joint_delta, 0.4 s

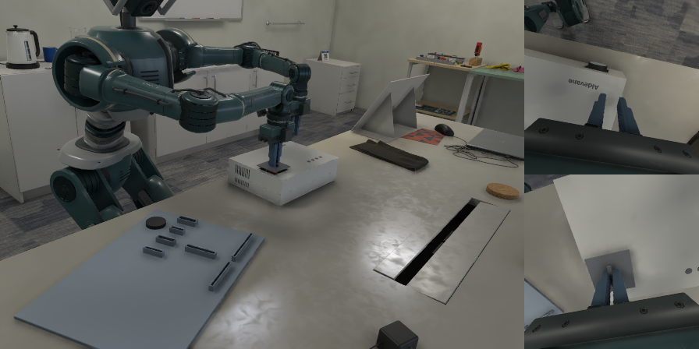R joints 82 4 -85 75 -99 92 -86, 479 43 111, 0 0 -100, 41 91 0, 7. L joints 88 58 -90 98 89 -88 -164, 472 303 129, -1 0 -100, 41 91 -1, 22. Torso joints 330. Base. Camera 766 -1111 578, -25 88 -40, 95 30 7

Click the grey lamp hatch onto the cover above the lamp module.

R492500494497494491498497 B500500500
